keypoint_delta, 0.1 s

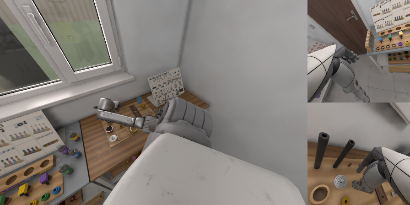R -322 679 584, 1 100 0, 8 0 100, 13, tips 15 30 134, 16 72 135, 7 47 80, -11 44 72. L -569 402 -388, 0 100 0, 91 0 -41, 104, tips 9 10 133, 25 -112 135, 6 -113 135, -11 -113 131. Base. Head -66 44. Camera 774, 0 70 72, 100 0 0

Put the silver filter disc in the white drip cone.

R481515496498500496499500505t500500500i499500500m500500499r500500500 L500500500 B500500500
